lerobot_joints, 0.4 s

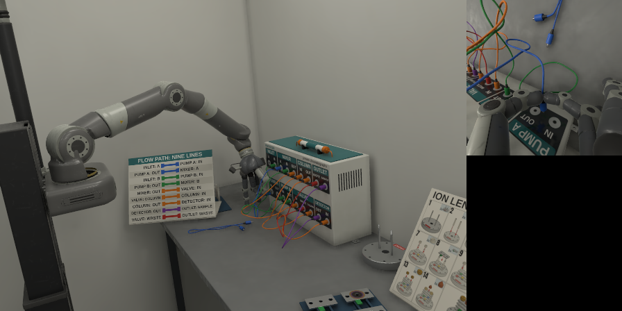R joints -17 70 4 58 -60 76 -75, 748 92 86, 7 -51 -86, -5 86 -52, 0, tips 0 -14 158, 30 112 167, 0 8 160, -30 112 166. Torso joints 960. Base. Camera 29 -1414 689, 36 90 -25, 91 -40 -11
{"j1.pos": -17.1, "j2.pos": 70.5, "j3.pos": 4.5, "j4.pos": 58.4, "j5.pos": -60.4, "j6.pos": 75.7, "j7.pos": -74.7, "grip.pos": 0, "thumb_x.pos": 0.0, "thumb_y.pos": -14.2, "thumb_z.pos": 158.0, "index_x.pos": 30.3, "index_y.pos": 111.7, "index_z.pos": 167.0, "middle_x.pos": 0.0, "middle_y.pos": 8.0, "middle_z.pos": 160.2, "ring_x.pos": -30.3, "ring_y.pos": 112.1, "ring_z.pos": 166.4, "t1.pos": 960.3, "forward.pos": 0.0, "left.pos": 0.0, "turn_left.pos": 0.0}

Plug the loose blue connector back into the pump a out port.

{"j1.pos": -15.5, "j2.pos": 70.5, "j3.pos": 4.0, "j4.pos": 60.3, "j5.pos": -60.5, "j6.pos": 72.8, "j7.pos": -73.6, "grip.pos": 0, "thumb_x.pos": 0.0, "thumb_y.pos": -11.3, "thumb_z.pos": 155.8, "index_x.pos": 30.3, "index_y.pos": 111.0, "index_z.pos": 167.6, "middle_x.pos": 0.0, "middle_y.pos": 2.1, "middle_z.pos": 157.1, "ring_x.pos": -30.3, "ring_y.pos": 112.1, "ring_z.pos": 166.4, "t1.pos": 960.3, "forward.pos": -0.2, "left.pos": 0.0, "turn_left.pos": 0.0}
